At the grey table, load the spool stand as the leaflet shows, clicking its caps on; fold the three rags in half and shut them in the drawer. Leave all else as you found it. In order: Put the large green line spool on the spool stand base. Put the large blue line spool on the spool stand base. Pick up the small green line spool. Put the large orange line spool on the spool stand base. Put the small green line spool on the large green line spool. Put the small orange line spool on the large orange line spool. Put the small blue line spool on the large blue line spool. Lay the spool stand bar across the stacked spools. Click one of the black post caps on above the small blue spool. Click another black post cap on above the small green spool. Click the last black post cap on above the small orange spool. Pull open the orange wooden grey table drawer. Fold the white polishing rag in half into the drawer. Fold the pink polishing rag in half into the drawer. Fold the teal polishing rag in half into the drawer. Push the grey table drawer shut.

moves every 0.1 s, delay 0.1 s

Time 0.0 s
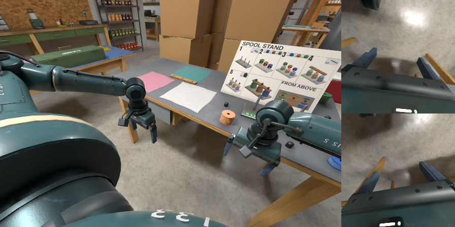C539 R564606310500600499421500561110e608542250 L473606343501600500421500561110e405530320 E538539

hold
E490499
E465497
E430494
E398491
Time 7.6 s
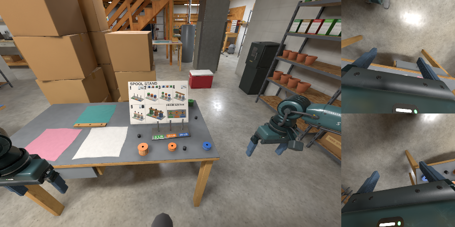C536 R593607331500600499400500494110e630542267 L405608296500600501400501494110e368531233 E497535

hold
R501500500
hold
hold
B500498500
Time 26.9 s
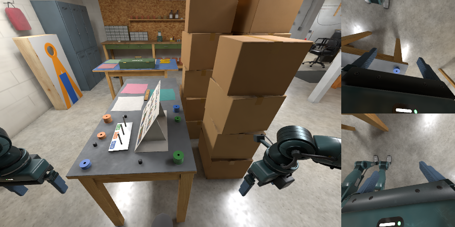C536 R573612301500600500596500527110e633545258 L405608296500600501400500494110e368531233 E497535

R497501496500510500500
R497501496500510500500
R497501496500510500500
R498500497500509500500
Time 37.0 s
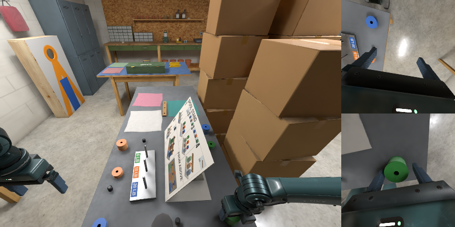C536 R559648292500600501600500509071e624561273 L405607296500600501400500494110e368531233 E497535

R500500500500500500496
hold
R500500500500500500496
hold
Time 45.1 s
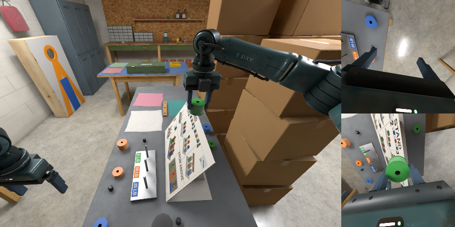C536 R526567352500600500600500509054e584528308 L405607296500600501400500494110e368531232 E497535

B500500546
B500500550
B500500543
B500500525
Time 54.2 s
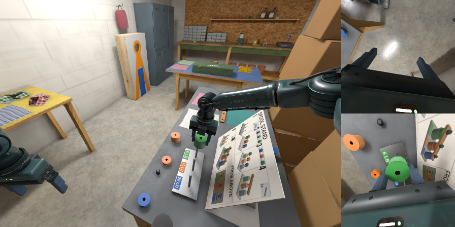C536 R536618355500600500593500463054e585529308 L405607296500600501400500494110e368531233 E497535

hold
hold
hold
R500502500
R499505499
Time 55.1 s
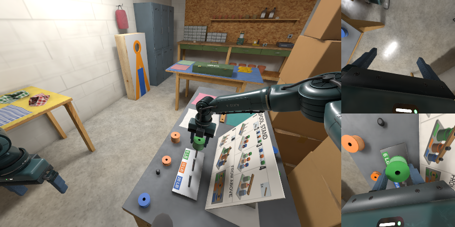C536 R535622356500600500593500463054e583532309 L405607296500600501400500494110e368531233 E497535

R500510499
R501509499
R501508500e501511501
R501507500e501511501
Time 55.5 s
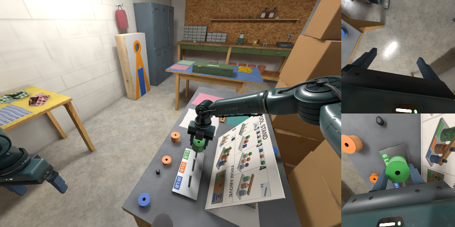C536 R535626356499600500593501463054e583536310 L405607296500600501400500494110e368531233 E497535

Re502507500
hold
hold
hold
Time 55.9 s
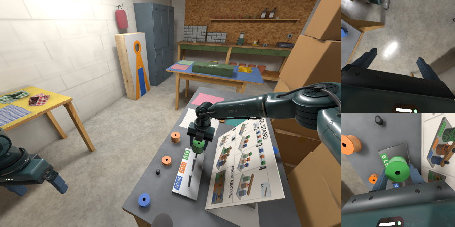C536 R535628356499600500593501463054e583538310 L405607296500600501400501494110e368531233 E497535

R501504499
R501509499
R501513499
R501514499
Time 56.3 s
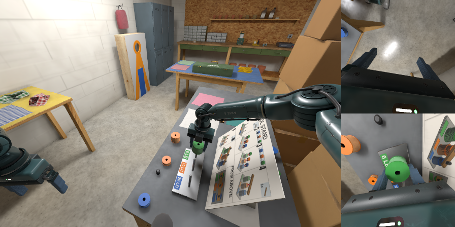C536 R535630356499600500593501463054e583539310 L405607296500600501400500494110e368531233 E497535

R501516499
R501517499
R501517499499499499500
R501517499
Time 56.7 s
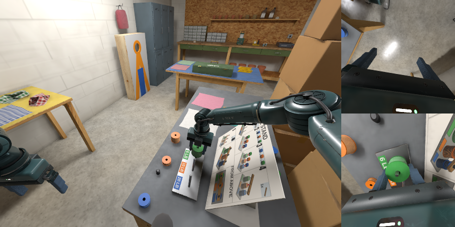C536 R535637356500600500593500463054e581543310 L405607296500600501400500494110e368531233 E497535

R501516499500500499500
R501515499
R501513499
R501512499
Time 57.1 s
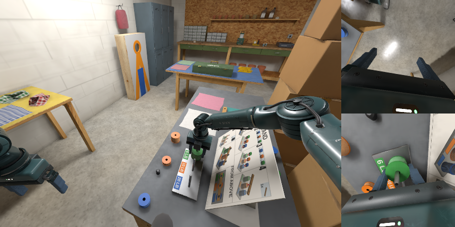C536 R535643356500600500593500463054e579547311 L405607296500600501400500494110e368531233 E497535

R501508499
hold
hold
R501502499500500500525
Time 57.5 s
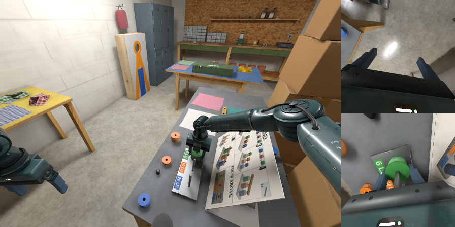C536 R535645356500600500593500463054e579548311 L405607296500600501400500494110e368531233 E497535

hold
hold
hold
hold
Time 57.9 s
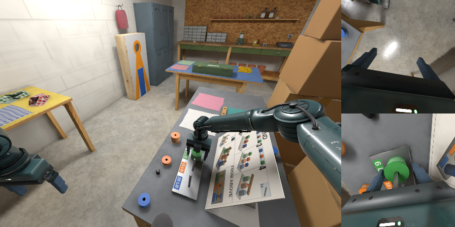C536 R535645356500600500593500463079e579549311 L405607296500600501400500494110e368531233 E497535

hold
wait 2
R500490500
R500479500
R500472500
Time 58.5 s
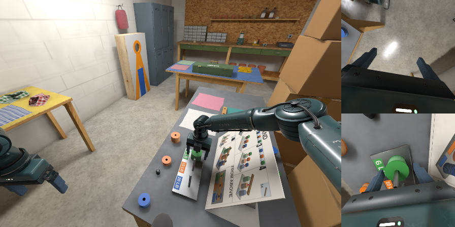C536 R535643356500600500593500463079e579548311 L405607296500600501400500494110e368531233 E497535

R500473500
R500472500
R500471500
R500470500
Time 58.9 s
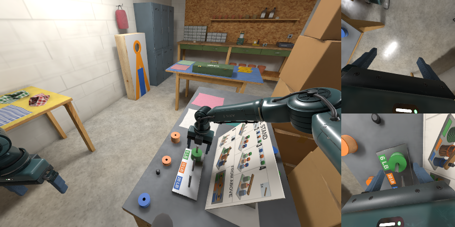C536 R535630356500600500593500463079e583539310 L405607296500600501400500494110e368531233 E497535

R500470500
R501469500e505480496
R502469499500500500503
R505468498
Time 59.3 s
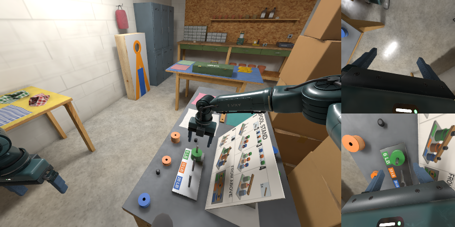C536 R535618356500600500593500463079e585533309 L405607296500600501400500494110e368531233 E497535

R509467497499500500504
R514465496
R517464495
R521464494
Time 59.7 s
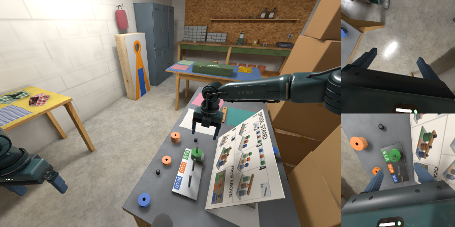C536 R541602354500600500593500463084e592524304 L405607296500600501400500494110e368531233 E497535

R523466493500500500504
R526468493
R526470493
R527473493
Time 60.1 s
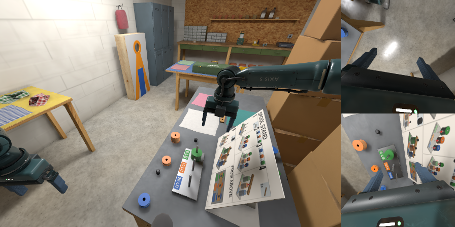C536 R551589351500600500593500463088e601518297 L405607296500600501400501494110e368531233 E497535

R527475493e517489482
R530476493
R533476493500500499503
R537478493
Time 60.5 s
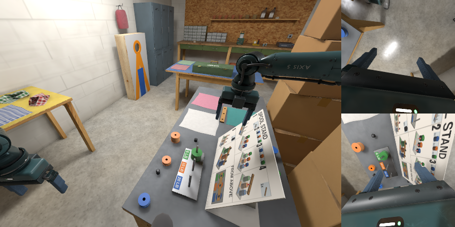C536 R563578348500600500593500463090e609515289 L405607296501600501400501494110e368531233 E497535

R539479494
R540481494
R541483494500500500503
R542486494
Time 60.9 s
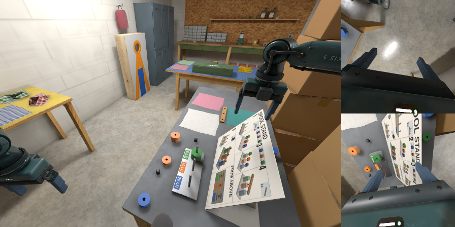C536 R580570346500600500593500463094e617516280 L405607296501600501400501494110e368531233 E497535

R543489494
R543495495502500498500e515505480
R543499496505501497500
R546501497509501496500
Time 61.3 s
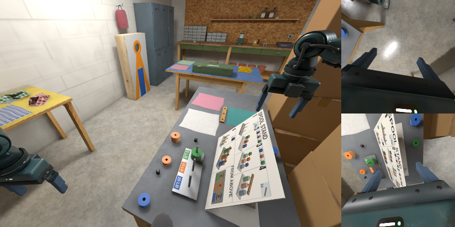C536 R595567344501600502593500463094e622518274 L405607296501600501400501494110e368532233 E497535

R550503496511501495500
R550504497511501495500
R548505498511501495500
R543505500511501494500
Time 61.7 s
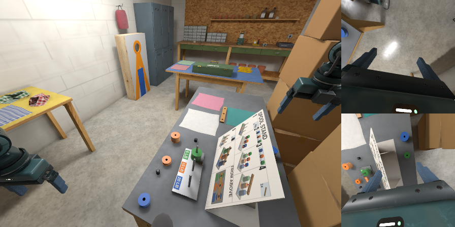C536 R615569343507598517592500462094e630525263 L405607296500600501400500494110e368531233 E497535

R538506502511501494500
R529507506510501495500
R521509509508500497500
R513512510505500498500
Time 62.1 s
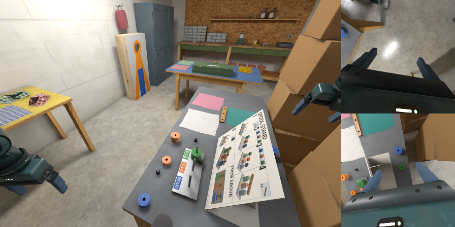C536 R630572345514593533592500461094e634533254 L405607296500600501400500494110e368531233 E497535

R510516510
R508521509
R507525509
R507529508
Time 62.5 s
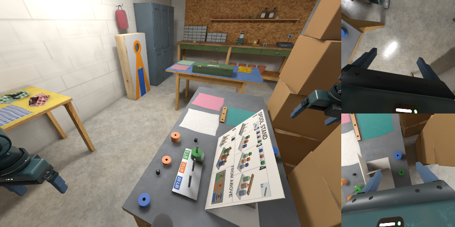C536 R634580349515593534592500460094e634534256 L405607296500600501400500494110e368531233 E497535

R506531508
R506532508
R505533507
R504534507
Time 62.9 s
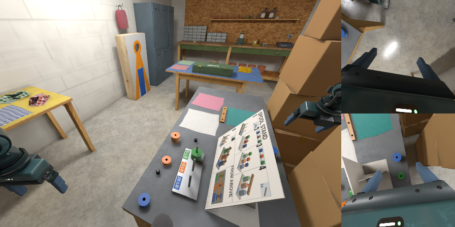C536 R636592352515593534592500460094e633535258 L405607296500600501400500494110e368531233 E497535

R504534507e498509510
R504533506
R504531505
R502519503
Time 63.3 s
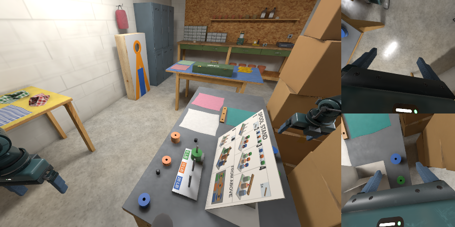C536 R638607355515593534592500460094e632538263 L405607296500600501400500494110e368531233 E497535

R500507501
hold
hold
hold
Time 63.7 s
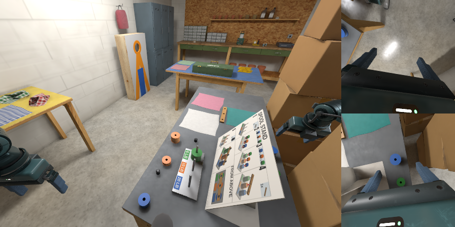C536 R638609355515593534592500460094e631538264 L405607296500600501400500494110e368531233 E497535

R501507503
R502515505500500500497
R503521506
R503522507500500500496
R502523507
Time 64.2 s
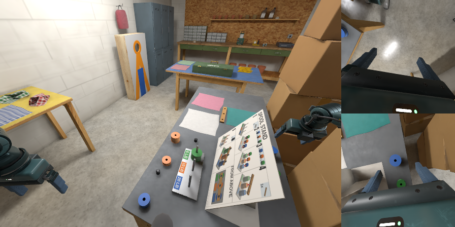C536 R639614357515593534592500460091e630539267 L405607296500600501400500494110e368531233 E497535

R502525507
R502527508
R501528509
R498527509
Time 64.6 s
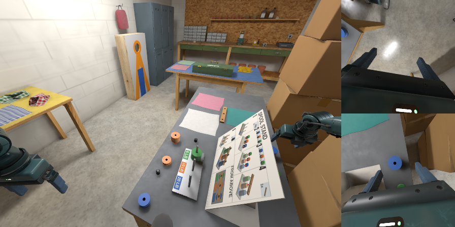C536 R640626360515593534592500460089e626544275 L405607296500600501400500494110e368531233 E497535

R497527509500500500497
R497527508
R497527507
R498525506
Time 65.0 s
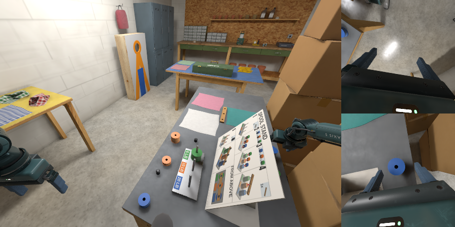C536 R639638364515593534592500460086e622550281 L405607296500600501400500494110e368531233 E497535

R499523505500499500497
R501521503
R501518502
R501511501
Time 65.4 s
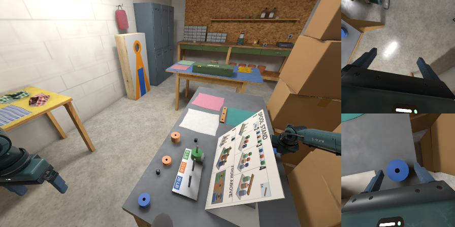C536 R639647366514593534592500461083e617556285 L405607296500600501400500494110e368531233 E497535

hold
hold
hold
R500500500500501499496
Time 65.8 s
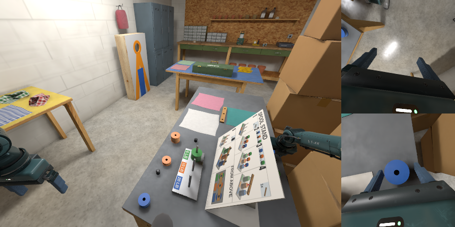C536 R639649366514593534592500461083e617557286 L405607296500600501400500494110e368531233 E497535

hold
R499500500500500500496
hold
R501500499500500500496
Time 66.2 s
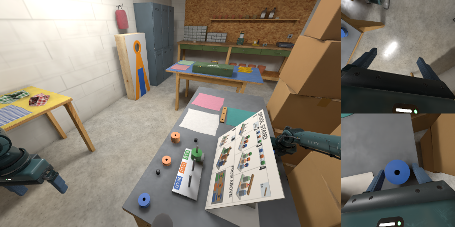C536 R638649366515593534592500460075e617557286 L405607296500600501400500494110e368531233 E497535

hold
R500500500500500500496
hold
R500500500500500500496
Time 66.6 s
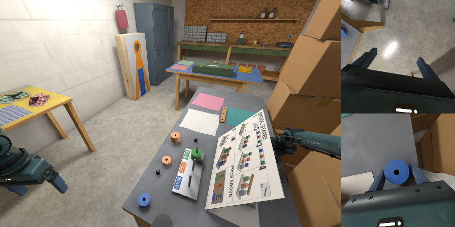C536 R639649366515593534592500460067e617557285 L405607296500600501400500494110e368531233 E497535

hold
R500500500500500500496
hold
R500500500500500500496
